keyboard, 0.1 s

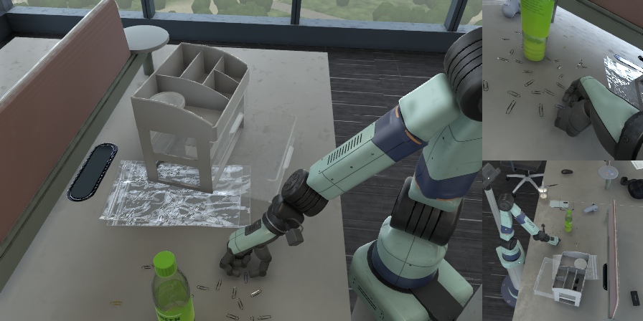R 5 775 495, -4 96 -29, -100 -3 4, 7, tips 17 31 107, 18 63 108, 6 43 74, -10 40 66, -21 39 60. Camera 776, 0 66 75, 100 0 0

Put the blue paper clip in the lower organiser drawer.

-
